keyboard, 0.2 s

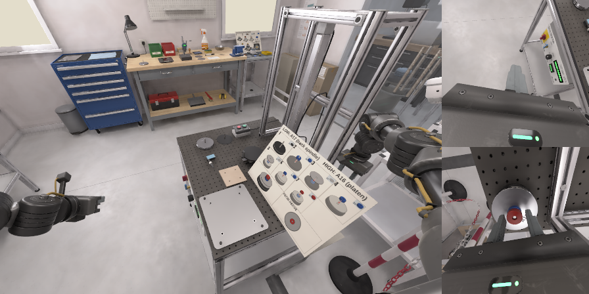R 556 612 507, 0 100 0, -47 0 88, 41. L -427 537 343, 2 74 67, 100 0 -3, 0. Base. Camera 1479, 0 65 76, 100 0 0

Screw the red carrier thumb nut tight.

R> q23
